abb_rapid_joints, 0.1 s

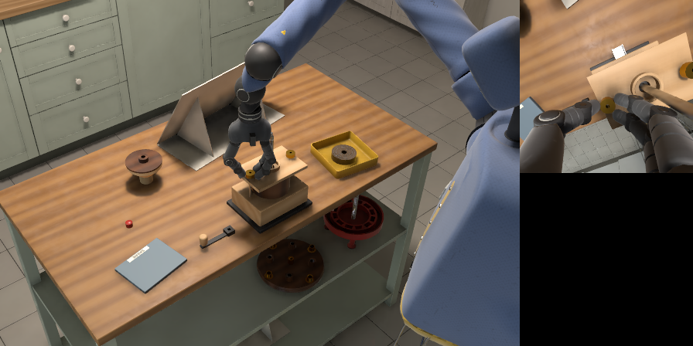R joints 127 21 -126 116 -57 22 -39, 675 -51 1019, 0 0 -100, -77 -64 0, 21, tips 0 -22 176, 15 22 178, -15 22 178. Torso joints 660. Camera 24 1093 2122, 36 -67 -64, -87 -49 1
MoveAbsJ [127.3,20.7,-125.7,115.5,-56.9,22.3,-39.3], vmax, fine, tool0;
g_MoveTo 20.9;
Set_thumb [0.0,-21.7,175.8];
Set_index [15.2,21.8,177.6];
Set_middle [-15.2,21.7,177.6];
Set_torso [660.0];

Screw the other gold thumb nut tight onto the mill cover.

MoveAbsJ [126.6,21.2,-124.8,115.3,-57.9,22.1,-33.0], vmax, fine, tool0;
g_MoveTo 0.0;
Set_thumb [0.0,-5.8,169.1];
Set_index [15.2,9.4,173.4];
Set_middle [-15.2,9.3,173.4];
